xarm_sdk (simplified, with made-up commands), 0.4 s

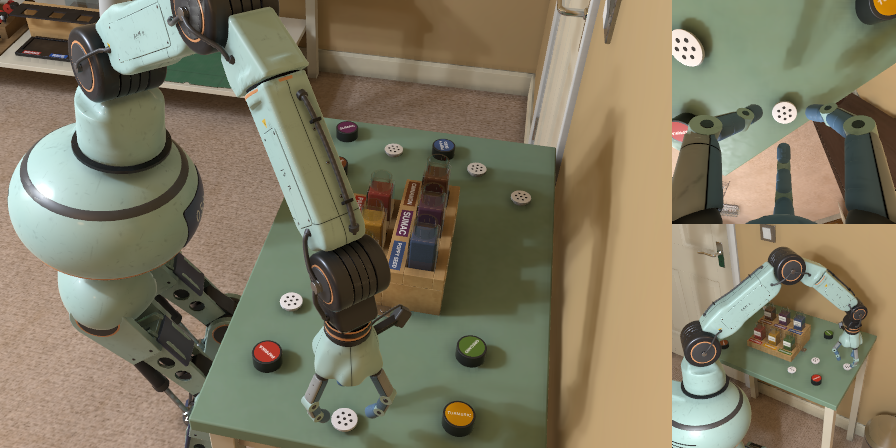R 332 -455 53, 0 1 -100, 11 -99 -1, 57, tips 0 -36 147, 31 18 147, -32 18 147. Base. Camera 318 -1093 954, 0 74 -67, 100 0 0
arm.set_servo_cartesian([332.1, -455.2, 53.2, -179.6, 0.2, 6.3])
arm.set_gripper_position(339)
arm.move_thumb(0.0, -36.2, 146.8)
arm.move_index(31.4, 18.2, 146.5)
arm.move_middle(-31.8, 18.0, 146.8)
base.move(0.0, 0.0, 0.0)

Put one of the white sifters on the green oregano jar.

arm.set_servo_cartesian([331.4, -455.4, 42.5, -179.9, 0.2, 6.3])
arm.set_gripper_position(305)
arm.move_thumb(0.0, -31.2, 146.8)
arm.move_index(27.4, 16.2, 146.5)
arm.move_middle(-26.8, 16.0, 146.8)
